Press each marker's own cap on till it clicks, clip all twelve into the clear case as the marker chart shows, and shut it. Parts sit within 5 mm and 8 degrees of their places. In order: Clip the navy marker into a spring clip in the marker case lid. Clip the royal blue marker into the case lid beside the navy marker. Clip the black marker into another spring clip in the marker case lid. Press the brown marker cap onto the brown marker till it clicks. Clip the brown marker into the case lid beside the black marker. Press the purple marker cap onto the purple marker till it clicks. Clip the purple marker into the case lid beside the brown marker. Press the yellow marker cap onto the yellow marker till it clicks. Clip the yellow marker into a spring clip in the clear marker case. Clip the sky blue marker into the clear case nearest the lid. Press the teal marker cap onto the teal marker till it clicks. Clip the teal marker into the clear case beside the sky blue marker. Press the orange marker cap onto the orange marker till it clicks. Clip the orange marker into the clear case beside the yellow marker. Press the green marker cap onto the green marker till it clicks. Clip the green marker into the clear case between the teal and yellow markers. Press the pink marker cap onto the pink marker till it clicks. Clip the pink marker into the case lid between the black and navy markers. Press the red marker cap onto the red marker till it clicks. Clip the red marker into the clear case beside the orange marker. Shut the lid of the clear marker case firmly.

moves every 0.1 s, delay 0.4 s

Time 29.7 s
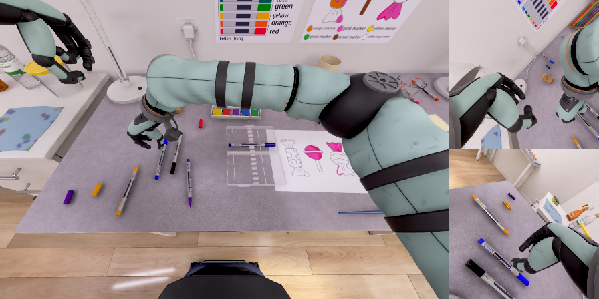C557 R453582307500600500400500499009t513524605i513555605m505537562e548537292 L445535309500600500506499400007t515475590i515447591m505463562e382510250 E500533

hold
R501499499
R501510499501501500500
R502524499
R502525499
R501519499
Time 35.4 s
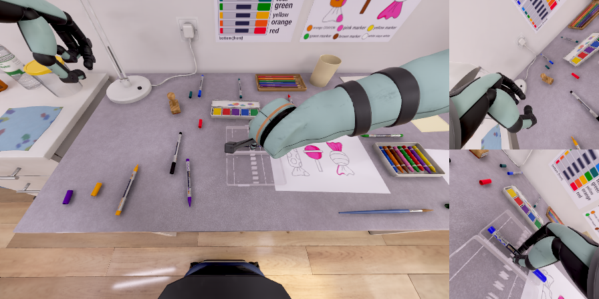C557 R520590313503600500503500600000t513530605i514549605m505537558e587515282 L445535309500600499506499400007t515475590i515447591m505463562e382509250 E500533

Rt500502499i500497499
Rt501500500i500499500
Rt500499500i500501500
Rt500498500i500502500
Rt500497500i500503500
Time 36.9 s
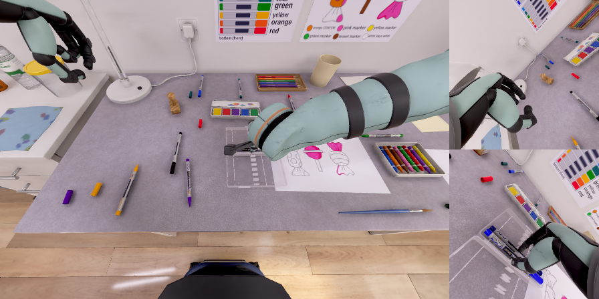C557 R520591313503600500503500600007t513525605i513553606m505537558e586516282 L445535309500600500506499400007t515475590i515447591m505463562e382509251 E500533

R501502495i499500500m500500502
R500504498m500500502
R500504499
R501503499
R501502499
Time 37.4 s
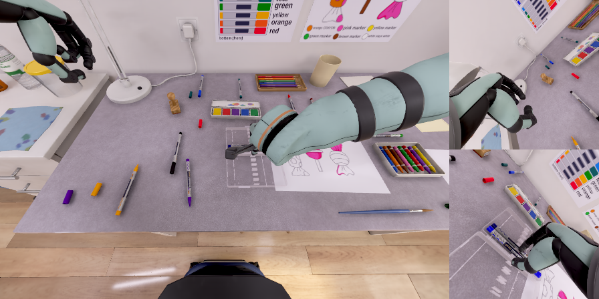C557 R520590310503600500503500600007t513525605i513553606m505537560e587515282 L445535309500600500506500400007t515475590i515447591m505463562e382509251 E500533

hold
hold
hold
hold
hold
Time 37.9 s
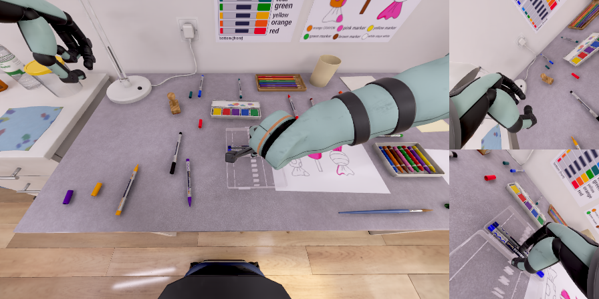C557 R520592310503600500503500600007t513525605i513553605m505537562e586516282 L445535309500600500506500400007t515475590i515447591m505463562e382509251 E500533

Ri500501500
hold
R501500497
R501500495i500501500
R501500494
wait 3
R500497498i500499500
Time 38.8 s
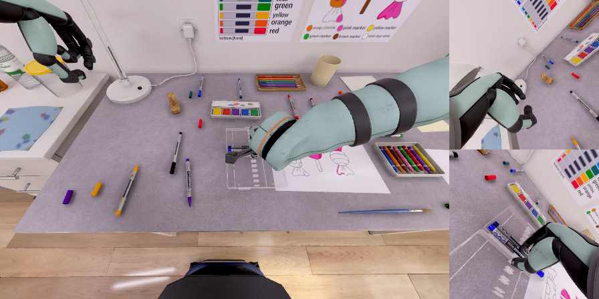C557 R520592309503600500503500600007t513525605i513553605m505537562e586516282 L445535309500600499506499400007t515475590i515447591m505463562e382509251 E500533

R500494498
R501493496
R501494493
R500498495
R500502498
R500505499
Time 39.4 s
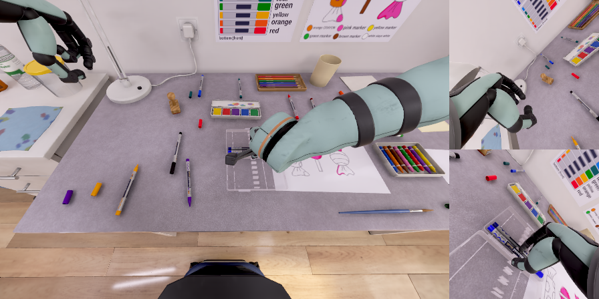C557 R520591308503600500503500600007t513525605i513553605m505537562e586515282 L445535309500600499506499400007t515475590i515447591m505463562e382509251 E500533

R501505499
hold
hold
hold
R500493499 Lt500502500i500498500
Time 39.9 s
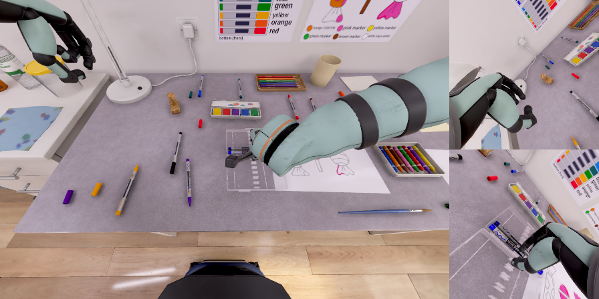C557 R520591307503600500503500600007t513525605i513553605m505537562e586515282 L445535309500600500506500400007t515475590i515447591m505463562e382509251 E500533

R500486499
R500481499 Lt500501500
R501482499 L502500498501502500500
R501488499 L506512499501513500500
R500495499 L510526500500524501500
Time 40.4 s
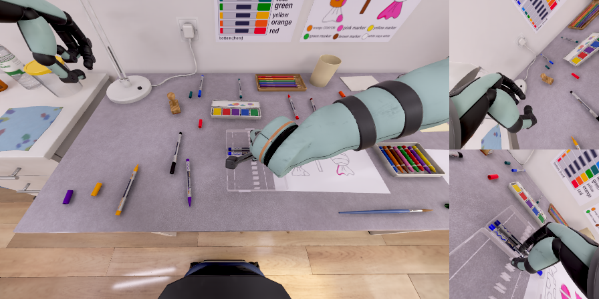C557 R520591306503600500503500600007t513525605i513553605m505537562e586515282 L445535309500600499506499400007t515475590i515446591m505463562e382509251 E500533

L511531500500529500500
L512531499500531499500
L513531499500531500500
L513531499500531500500
L513531500500531499500
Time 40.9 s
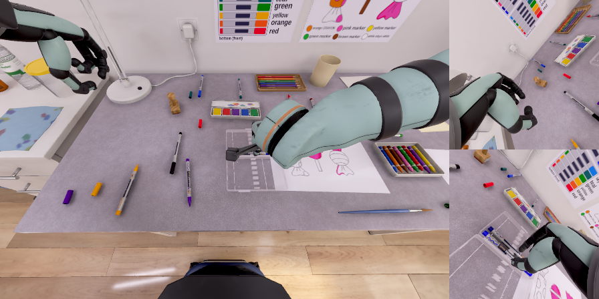C557 R520585307503600500503500600007t513525605i513553605m505537562e587511280 L447541309500600500487500401009t514476590i515445591m505463562e380513250 E500533

L512531500500531499500
L512531499501530500500
L513531499501530500500
L512531500500531500500
L512531500500531500500e511521523
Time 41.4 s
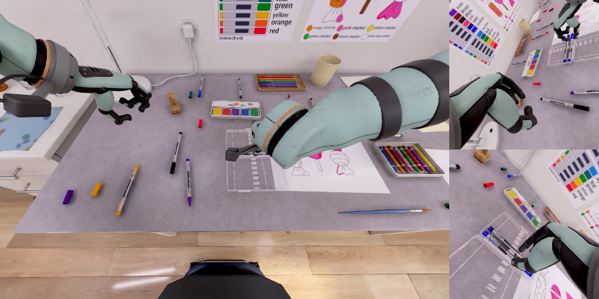C557 R520585307503600500503500600007t513525605i513553605m505537562e587511280 L454559309500600500434500425009t514476590i515445591m505463562e377522251 E500533

L513532500501531500500e513522524
L512529499501529500500
L507517499500517500500
L503503499501506500500
L501498498501501500500
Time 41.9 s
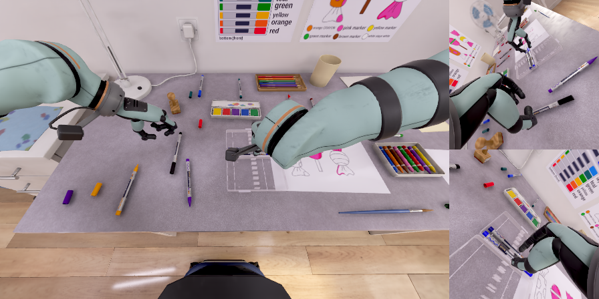C557 R520585307503600500503500600007t513525605i513553605m505537562e587511280 L461577309500600500403500474009t514476590i515445591m505463562e380532260 E500533

L500498498
L500501499
L499513500500500501500
L497525499
L498525499500499501500
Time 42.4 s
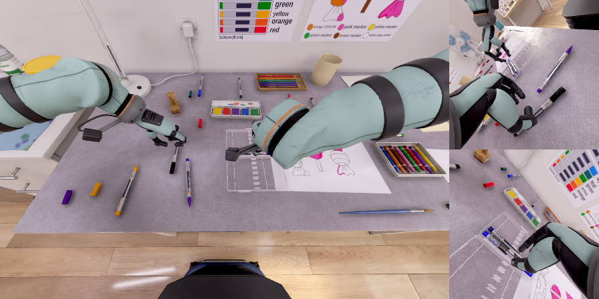C557 R520584306503600500503500600007t513525605i513553605m505537562e588510279 L464585309501600500400501502009t514476590i515445591m505463562e384538266 E500533

L500518499
L500510499
L500506499
L501502499
hold
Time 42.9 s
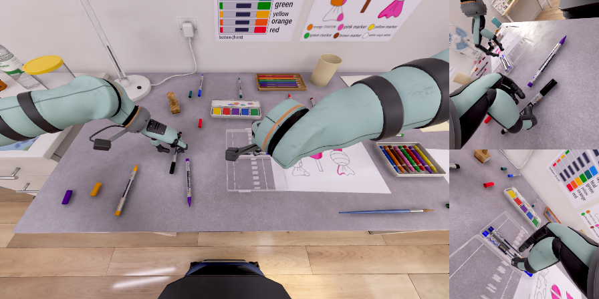C557 R520584306503600500503500600007t513525605i513553605m505537562e588510279 L463594309500600500400500501009t514476590i515445591m505463562e384542266 E500533

hold
Lt500495500i500504501
hold
Li500504501
Li500504501
Li500504500
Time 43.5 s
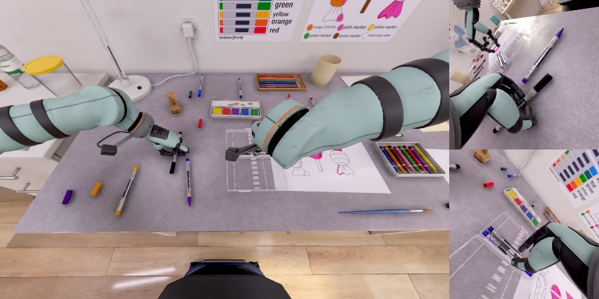C557 R520584306503600500503500600007t513525605i513553605m505537562e587511279 L463598309500600500400500501009t514476590i515445591m505463562e384544266 E500533

Li500504500
Lt500502500i500500501
Lt500499499i500501499m500500499
Lt501496498i501503498m500500497
Lt501495497i501504498
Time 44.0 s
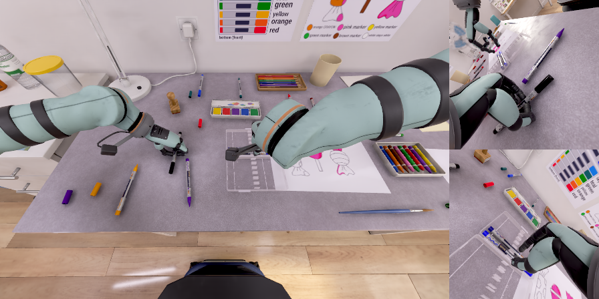C557 R520584306503600500503500600007t513525605i513553605m505537562e587511279 L463598309500600500400500501001t515471590i515450591m505463562e384544266 E500533

L500497499t501496498m500500497
L500493499t501496498i501505499m500500497
L500486499
L501479499t500495499m500500497
R506496503 L510480500500493500500i500505498
